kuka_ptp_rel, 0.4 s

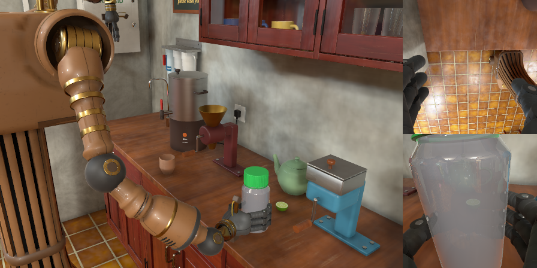R joints -12 39 57 -7 51 129, 494 -539 91, 97 26 -3, 26 -96 6, 80, tips 0 -52 145, 23 45 146, 0 45 146, -23 45 146. L joints -22 127 65 -44 86 -114, 495 639 540, 0 -8 -100, -8 -99 8, 110, tips 0 65 146, 23 -63 147, 0 -63 147, -23 -63 147. Torso joints 925. Camera -178 -1209 704, 53 77 -36, 83 -56 1

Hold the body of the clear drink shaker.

R: PTP_REL {A1 -17.31, A2 3.89, A3 25.78, A4 10.76, A5 -16.93, A6 -15.97}
R: GRIP(64.9)
L: PTP_REL {A1 5.66, A2 -6.46, A3 15.32, A4 -2.32, A5 -4.28, A6 3.71}
L: GRIP(107.1)
L: SET_thumb({thumb_x 0.0, thumb_y -1.1, thumb_z -2.6})
L: SET_index({index_x 0.0, index_y 4.7, index_z -1.2})
L: SET_middle({middle_x 0.0, middle_y 4.7, middle_z -1.2})
L: SET_ring({ring_x 0.0, ring_y 4.7, ring_z -1.2})
